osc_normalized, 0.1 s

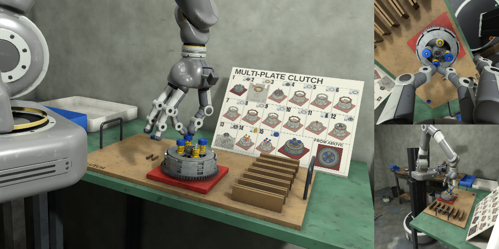R 501 67 134, 0 0 -100, -97 24 0, 0, tips 0 -12 175, 30 94 176, 0 11 178, -30 95 176. Camera -69 -545 360, 66 71 -25, 74 -66 7

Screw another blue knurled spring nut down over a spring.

[0.006, 0.004, -0.001, -0.001, -0.002, -0.290, 1.00, 0.000, 0.000, 0.000, 0.000, 0.000, 0.000, 0.000, 0.000, 0.000, 0.000, 0.000, 0.000]
